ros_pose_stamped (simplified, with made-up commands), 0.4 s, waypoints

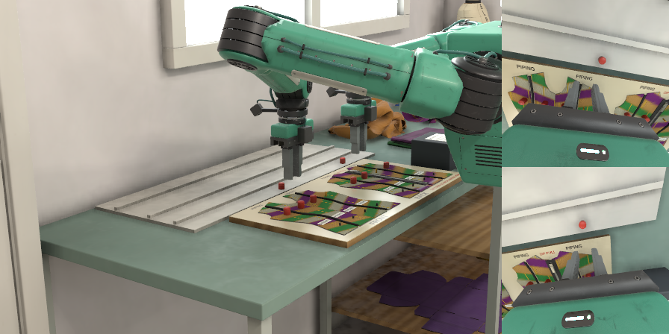R 504 -246 58, -1 0 -100, -9 -100 0, 25. L 531 65 62, 1 1 -100, -9 -100 -1, 25. Base. Camera -311 1580 532, 52 -82 -25, -85 -53 -2
right_pose: {position: {x: 0.5043, y: -0.2464, z: 0.0581}, orientation: {x: -0.999, y: 0.044, z: 0.004, w: 0.000}}
right_gripper: {position: 0.0250}
left_pose: {position: {x: 0.5315, y: 0.0651, z: 0.0620}, orientation: {x: -0.999, y: 0.045, z: -0.002, w: 0.005}}
left_gripper: {position: 0.0250}
base: {forward: 0.0000, left: 0.0000, turn_left: 0.000}

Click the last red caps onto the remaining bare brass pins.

right_pose: {position: {x: 0.5550, y: -0.2547, z: 0.0468}, orientation: {x: -0.999, y: 0.043, z: 0.001, w: 0.000}}
left_pose: {position: {x: 0.5796, y: 0.0346, z: 0.0475}, orientation: {x: -0.999, y: 0.041, z: -0.004, w: 0.004}}
